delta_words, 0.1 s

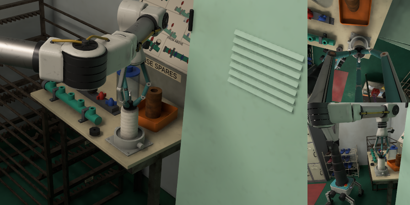R -38 799 1362, 0 100 0, 46 0 -89, 14, tips 0 -12 199, 11 7 199, -13 7 199. Base. Camera 951, 2 50 86, 100 -5 0

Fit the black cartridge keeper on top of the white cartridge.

R up 5 close 14t499508498i488494496m516492493 B500500500
